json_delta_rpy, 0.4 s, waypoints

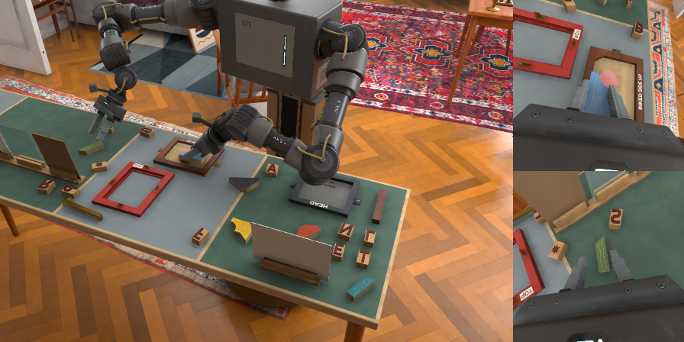R 512 -419 62, 68 -14 -72, -20 -98 -1, 42. L 416 -90 61, 14 -72 -68, -98 -19 0, 34. Base. Camera 1334 754 959, -66 -43 -62, -55 84 0

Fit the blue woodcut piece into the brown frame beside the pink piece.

{"right": {"position": {"x": 0.8, "y": -2.3, "z": -0.5}, "rotation": {"roll": -0.4, "pitch": -0.3, "yaw": -1.5}}, "left": {"position": {"x": -0.1, "y": 0.1, "z": 0.3}, "grip": 0.26}}
